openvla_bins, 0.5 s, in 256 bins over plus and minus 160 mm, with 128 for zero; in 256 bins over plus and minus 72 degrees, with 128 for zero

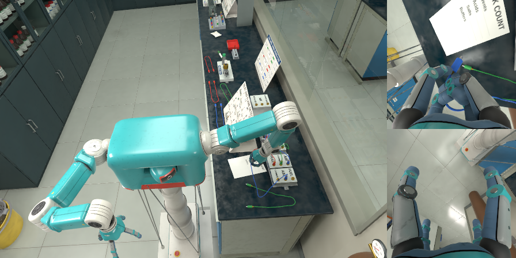R -275 403 931, 8 66 74, 100 -8 -5, 126, tips 0 -73 123, 72 0 123, 0 72 123, -72 0 123. L 336 192 1431, -29 52 80, 84 -26 47, 0, tips 0 -17 96, 7 0 123, 0 17 69, -8 0 123. Base. Camera 2226, -8 -66 -74

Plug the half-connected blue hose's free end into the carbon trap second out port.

128 128 128 128 128 128 255 128 128 128 128 128 128 128 128 128 128 128 128 173 58 157 128 153 190 0 128 128 128 128 128 128 128 128 128 128 128 128 128 128 128
